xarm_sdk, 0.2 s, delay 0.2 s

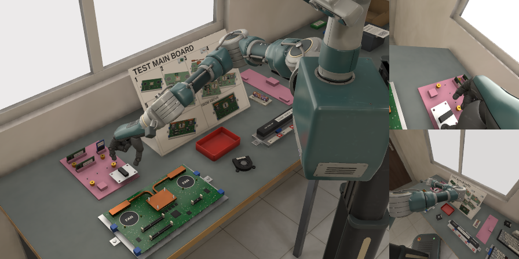R 554 -179 892, 14 12 -98, 98 -17 12, 33, tips 15 14 125, 15 80 125, 6 44 75, -10 40 66, -21 39 59. Base. Camera 312 808 1802, 3 -78 -63, -100 -3 0
arm.set_servo_cartesian([553.8, -179.3, 891.5, 173.1, -8.1, 81.0])
arm.set_gripper_position(293)
arm.move_thumb(15.3, 13.5, 124.7)
arm.move_index(15.2, 79.6, 125.5)
arm.move_middle(5.9, 43.6, 74.5)
arm.move_ring(-10.0, 40.2, 66.1)
arm.move_little(-21.0, 39.1, 59.4)
base.move(0.0, 0.0, 0.0)

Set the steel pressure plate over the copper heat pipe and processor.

arm.set_servo_cartesian([565.4, -193.5, 886.1, 178.4, -11.8, 49.5])
arm.set_gripper_position(295)
arm.move_thumb(15.4, 13.4, 124.7)
arm.move_index(15.2, 79.8, 125.5)
arm.move_middle(5.8, 43.6, 74.6)
arm.move_ring(-9.3, 40.3, 66.2)
arm.move_little(-20.7, 39.1, 59.4)
base.move(-0.1, -0.1, 0.0)
